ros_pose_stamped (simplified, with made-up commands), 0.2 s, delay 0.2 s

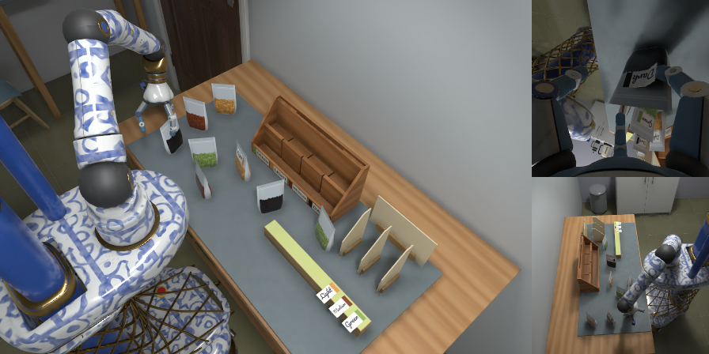R 339 296 129, -30 -29 -91, 87 -48 -13, 102, tips 0 -59 147, 52 29 146, -52 30 147. Base. Camera -39 -634 1078, 41 46 -79, 74 -67 0
pose: {position: {x: 0.3390, y: 0.2959, z: 0.1287}, orientation: {x: 0.835, y: 0.507, z: -0.208, w: 0.048}}
gripper: {position: 0.1025}
thumb: {thumb_x: 0.0000, thumb_y: -0.0586, thumb_z: 0.1468}
index: {index_x: 0.0518, index_y: 0.0294, index_z: 0.1461}
middle: {middle_x: -0.0516, middle_y: 0.0299, middle_z: 0.1470}
base: {forward: 0.0000, left: 0.0000, turn_left: 0.000}

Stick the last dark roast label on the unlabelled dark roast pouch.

pose: {position: {x: 0.3488, y: 0.2839, z: 0.1258}, orientation: {x: 0.760, y: 0.622, z: -0.170, w: 0.084}}
gripper: {position: 0.1018}
index: {index_x: 0.0508, index_y: 0.0304, index_z: 0.1471}
middle: {middle_x: -0.0512, middle_y: 0.0298, middle_z: 0.1470}
base: {forward: -0.0001, left: -0.0002, turn_left: 0.000}
